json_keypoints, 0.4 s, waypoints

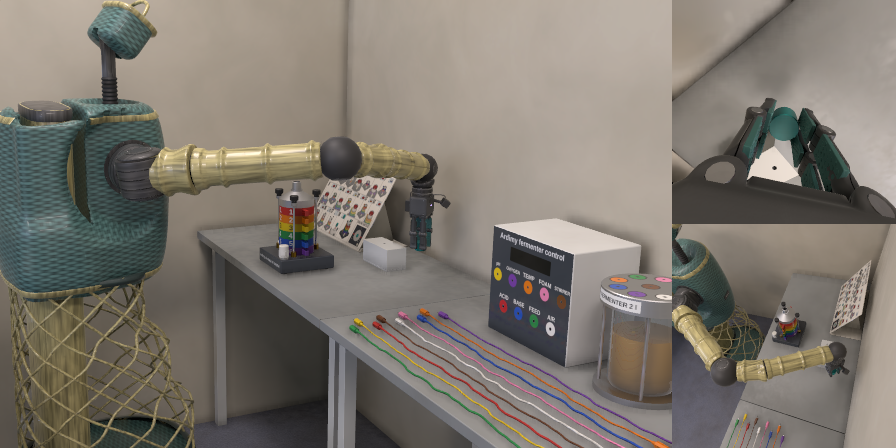R 915 -294 96, 1 0 -100, -80 -60 -1, 32. Base. Camera -618 -2487 780, 48 85 -23, 87 -49 2
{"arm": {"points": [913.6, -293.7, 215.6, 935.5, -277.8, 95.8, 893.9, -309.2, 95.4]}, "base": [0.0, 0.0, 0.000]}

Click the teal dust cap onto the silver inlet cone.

{"arm": {"points": [804.5, -213.5, 309.3, 822.3, -200.2, 189.4, 787.5, -226.5, 189.2]}, "base": [0.2, 0.0, 0.000]}
